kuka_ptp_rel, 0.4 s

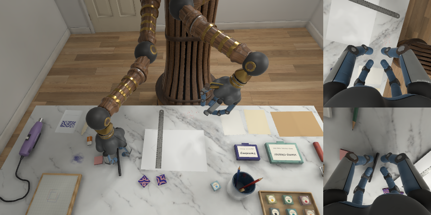R joints -3 64 37 41 -33 -98 -97, 898 -371 27, 0 0 -100, 23 97 1, 37, tips 0 -29 179, 28 0 179, 0 28 179, -34 -2 181. L joints -51 91 96 93 -72 -101 19, 725 49 146, -2 -42 -91, -48 -79 38, 40, tips 0 30 179, 30 0 179, 0 -30 179, -30 0 179. Torso joints 223. Camera 1258 -102 852, -60 -7 -80, -5 100 -6

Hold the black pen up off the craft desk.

R: PTP_REL {A1 0.48, A2 1.31, A3 1.25, A4 -2.72, A5 -1.32, A6 1.51, A7 14.56}
R: GRIP(39.7)
R: SET_ring({ring_x 19.7, ring_y 1.4, ring_z -4.5})
L: PTP_REL {A1 -0.20, A2 0.04, A3 -0.05, A4 0.46, A5 0.00, A6 -0.08, A7 -0.25}
L: GRIP(40.4)
